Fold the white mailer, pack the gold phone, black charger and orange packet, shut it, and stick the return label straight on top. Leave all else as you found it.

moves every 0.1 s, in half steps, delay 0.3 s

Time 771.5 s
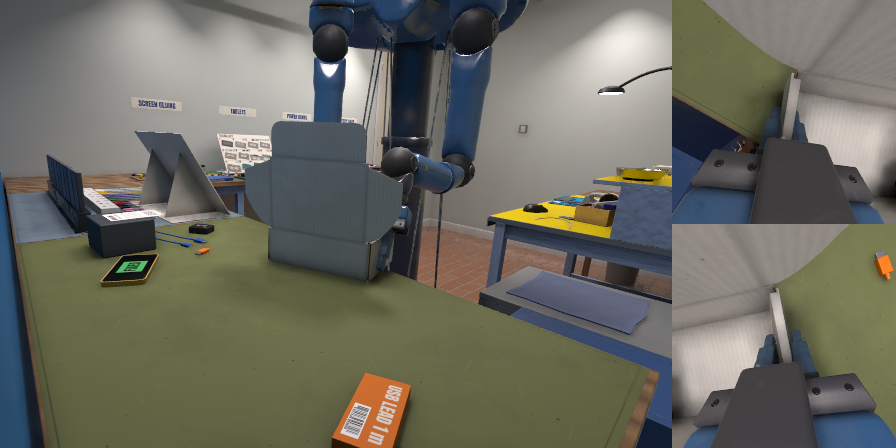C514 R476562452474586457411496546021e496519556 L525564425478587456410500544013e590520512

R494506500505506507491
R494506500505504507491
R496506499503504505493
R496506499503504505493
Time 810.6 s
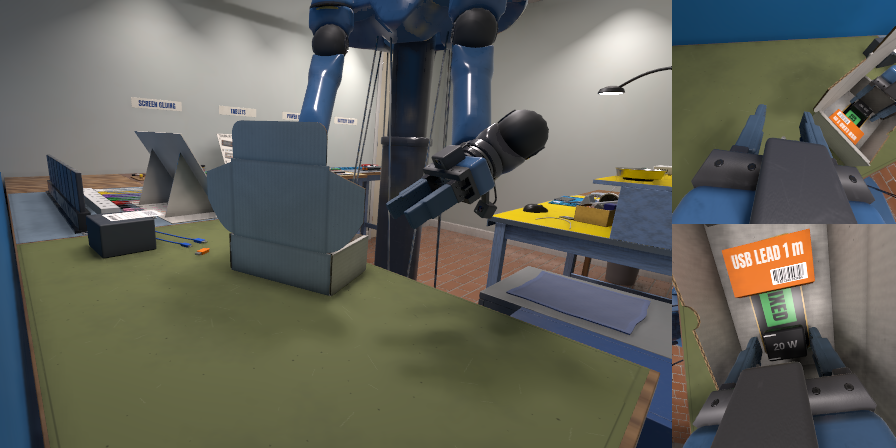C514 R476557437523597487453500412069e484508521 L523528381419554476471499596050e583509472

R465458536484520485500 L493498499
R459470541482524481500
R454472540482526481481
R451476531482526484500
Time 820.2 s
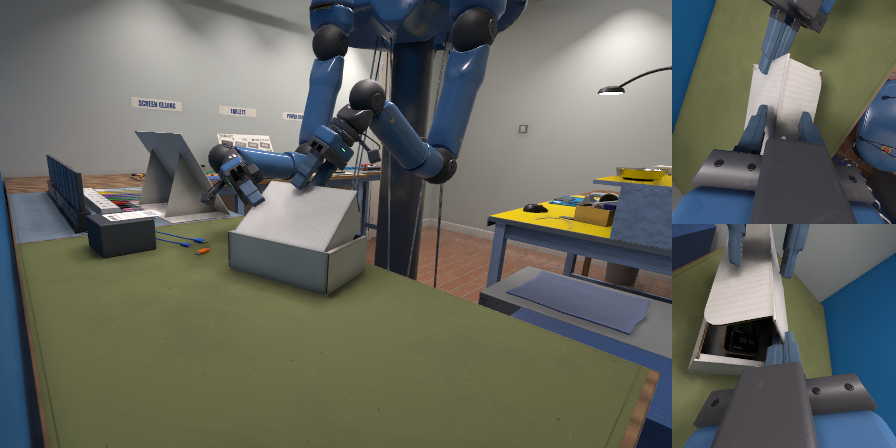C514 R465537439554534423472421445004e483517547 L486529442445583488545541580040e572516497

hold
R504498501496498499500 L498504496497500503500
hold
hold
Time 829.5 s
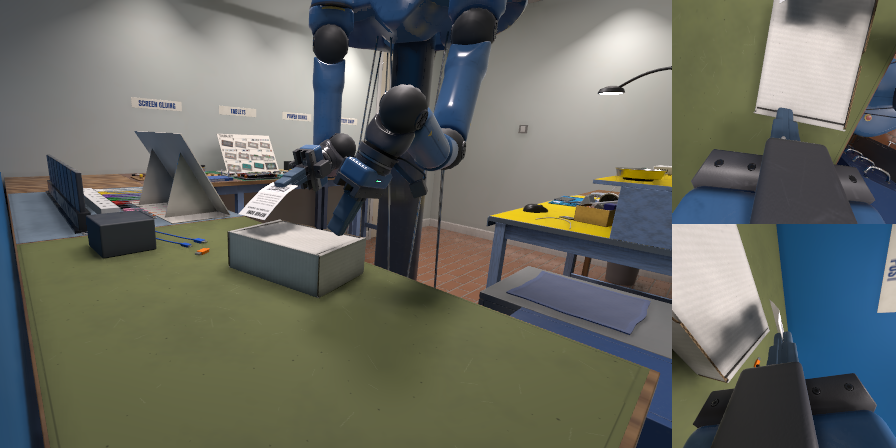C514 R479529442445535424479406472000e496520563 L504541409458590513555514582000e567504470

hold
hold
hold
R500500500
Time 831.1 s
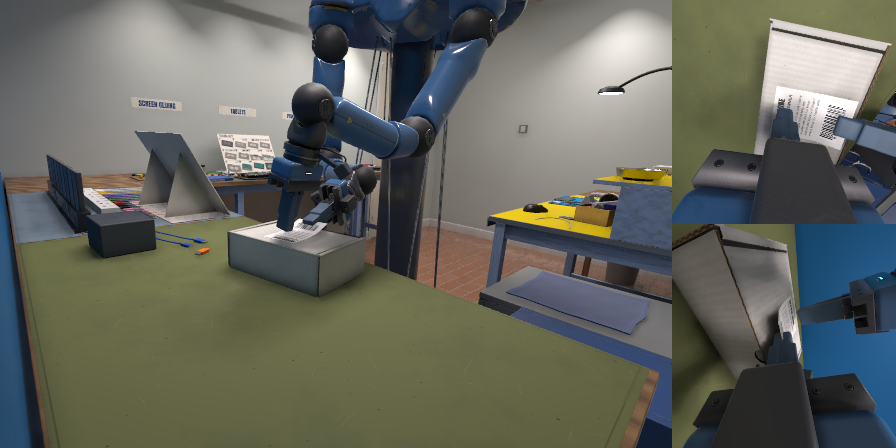C514 R490546438447534422480406472000e497520560 L479546422479598505556507582000e549498474

R500494500
R500492500
R501492501
R509496511
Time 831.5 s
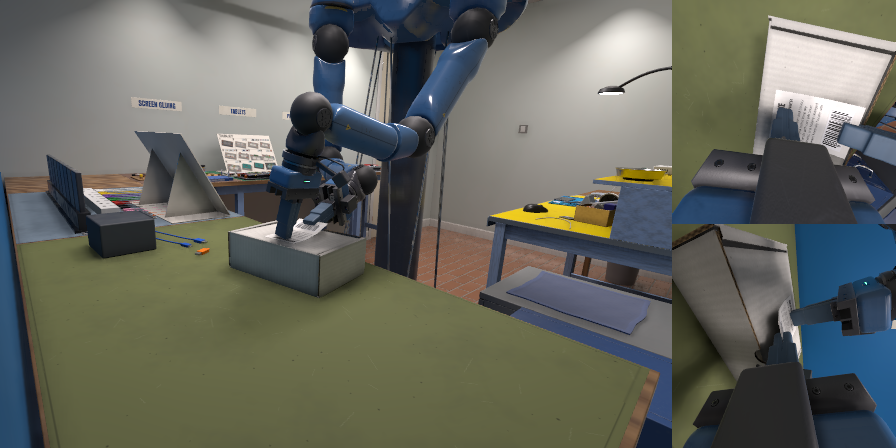C514 R490546438447534422481406472000e498520560 L479548422479598506556507582000e549498474

R523498531
R506496548504496498500 L505502507
R465486552510490495500 L514492518
R435480552515486492500 L520488529
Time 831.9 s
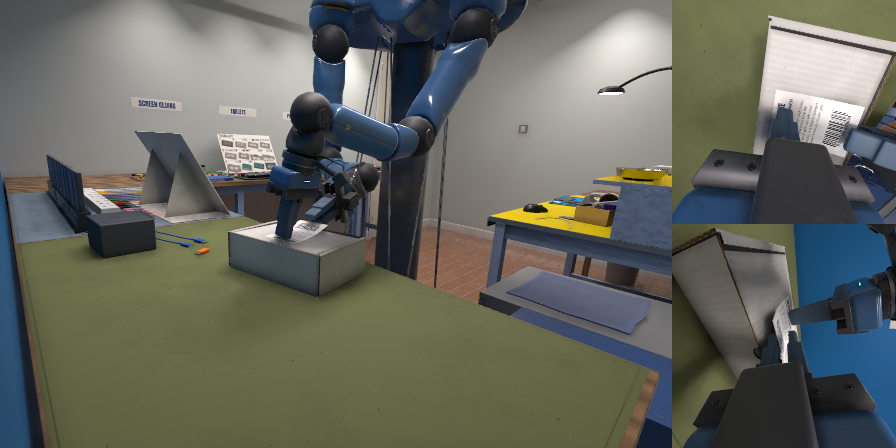C514 R493545442447534423480406472014e497520562 L479548422479598506556507582000e549498474

R428476554517484493500 L524496537
R430474552517484493500 L520508531
R431474551517486493500 L511514515
R429476550517486493500 L501514501
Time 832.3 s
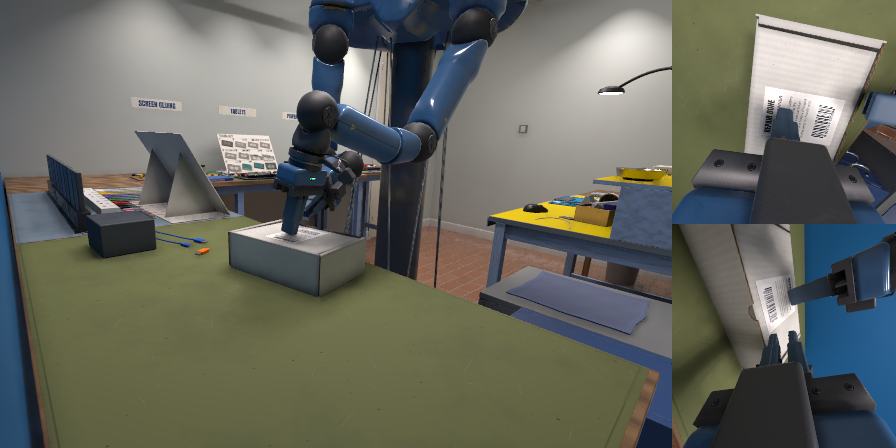C514 R482541453456545422479411460014e494519578 L483547428479598506556507582000e553503478

R429478550517484493500
R429478550515484492500 L505502507
R429478550516484490500 L514490520
R447482539514488493500 L522486530
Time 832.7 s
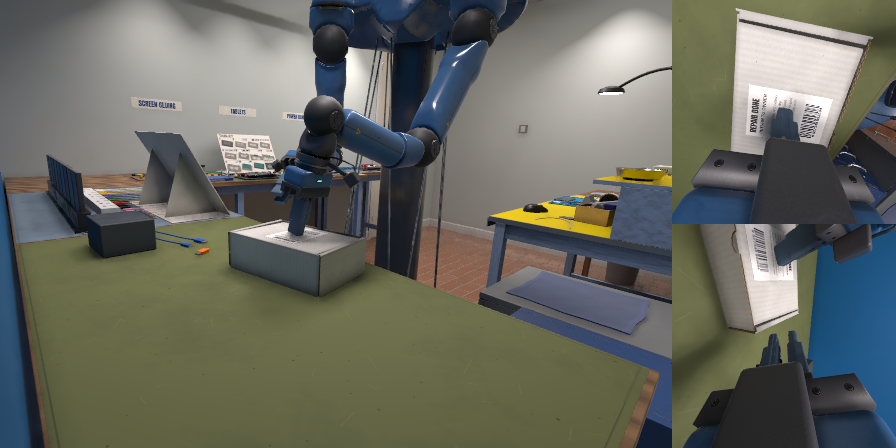C514 R466535465468556424480417447014e501517586 L485549430479598506556508582000e555504480

R476490518 L526494537
R496498504 L522508530
L509516514
L500514503
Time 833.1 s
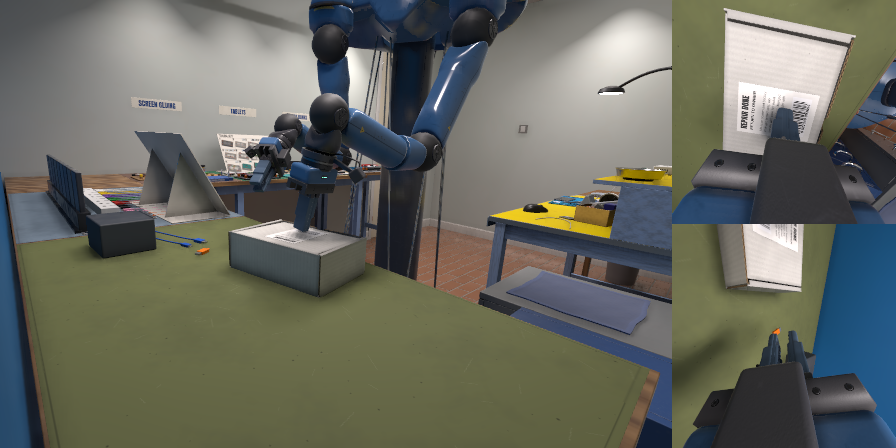C514 R455532472478564427480423439014e506517582 L489547436479598506556507582000e559508485

hold
L500506500
hold
hold
hold
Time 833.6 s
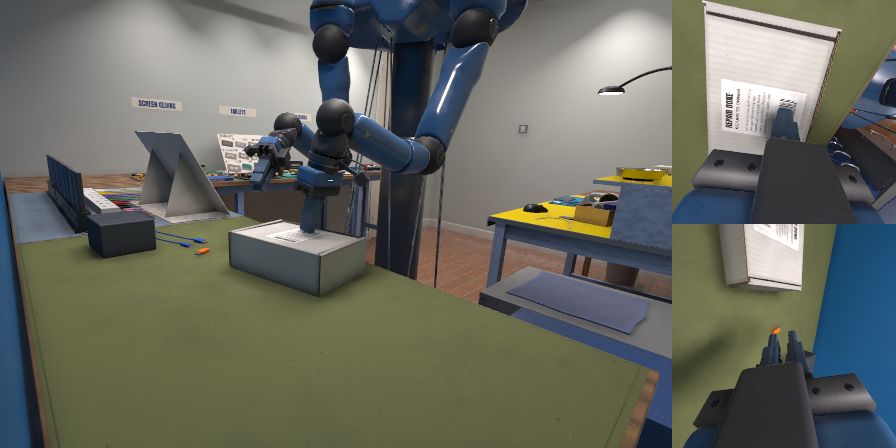C514 R455532473477564427480423439014e506517582 L490549437479598506556507582000e560509486

hold
R499500499
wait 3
R499500499500500500540 L517472483
R499500499500500500540 L538442467501500499540
R500500500500500500540 L558444447500500500540
R503500500500500500540 L574464435499500501540
R503500500500500500540 L579474429496500504540
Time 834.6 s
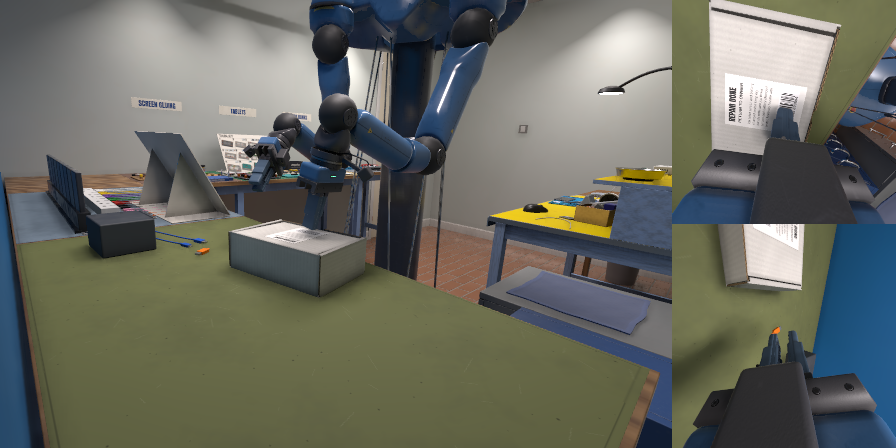C514 R455532472477564427480423439022e506517582 L494543434479598506556507582000e561509484

R500500500500500500540 L578476427492500506540
R500500500500500500536 L578476427490500505540
L572478433492500503540
L546486458493500502540
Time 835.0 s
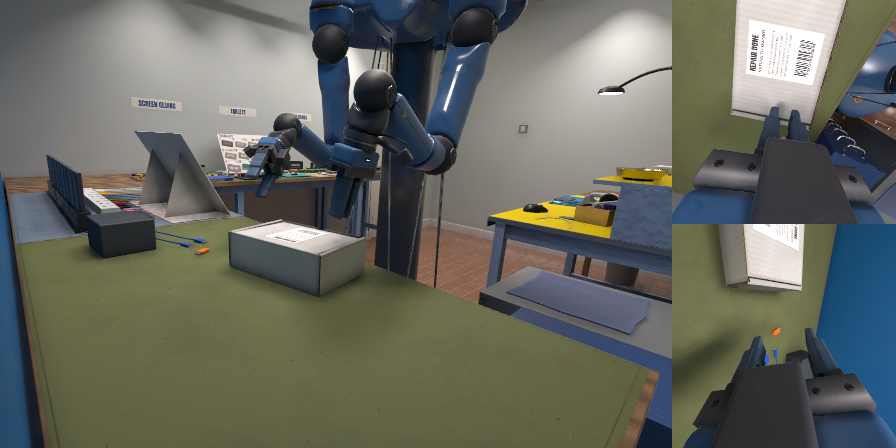C514 R455532472477564427480423439080e506517582 L512535417476597502556512582038e567508478

L516496488497500500535
R499498501 L501500501
L499500501
hold
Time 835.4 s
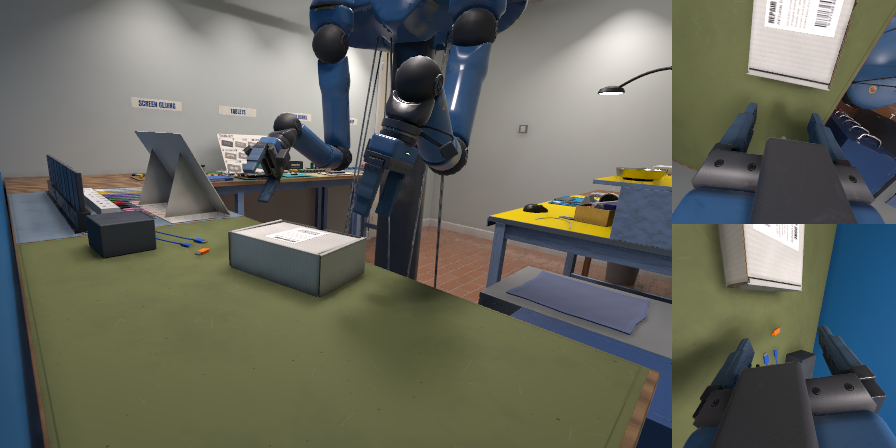C514 R456532472477564427480423439094e506517582 L521533410474597499556516581094e571508475

hold
hold
hold
hold
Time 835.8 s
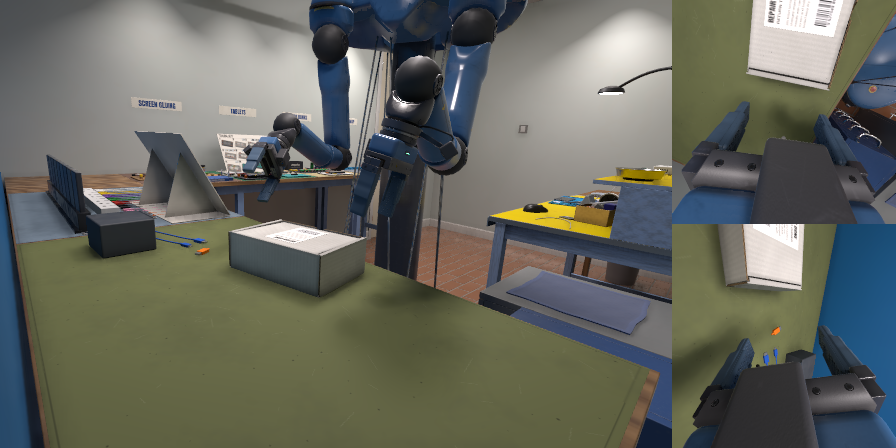C514 R455532472477564427480423439094e506517582 L521533410474597499556516581094e571508475

hold
hold
hold
hold
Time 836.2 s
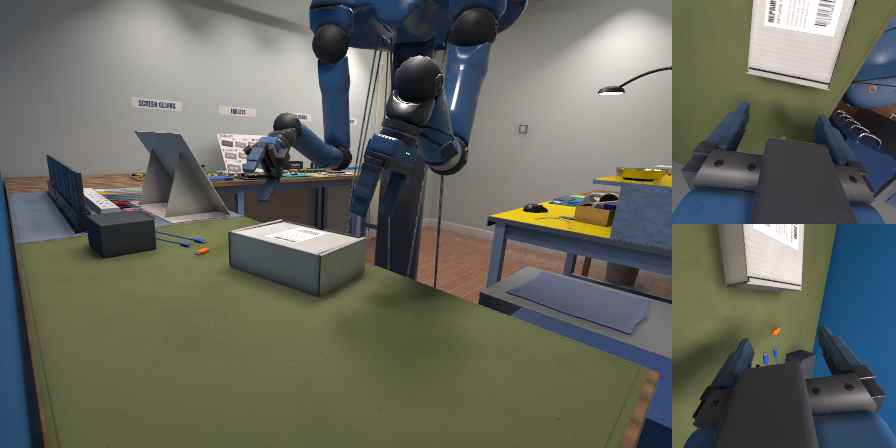C514 R455532472477564427480423439094e506517582 L520533410474597499556516581094e570508475

hold
hold
hold
hold
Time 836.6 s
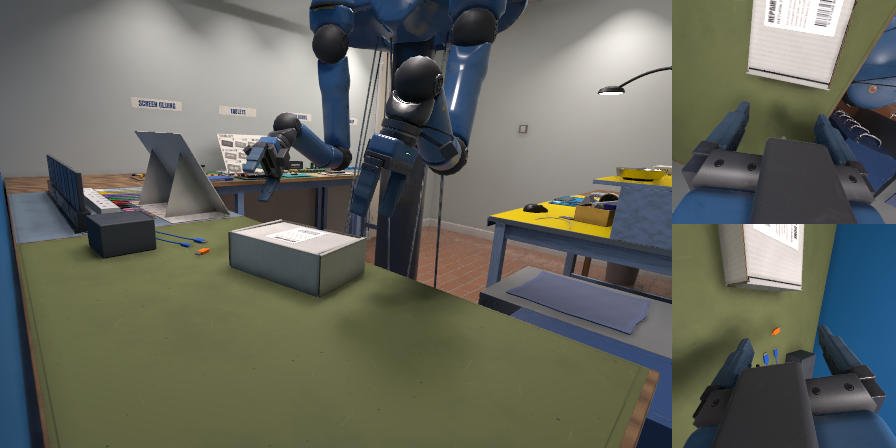C514 R455532472477564427480423439094e506517582 L521533410474597499556516581094e570508475

done
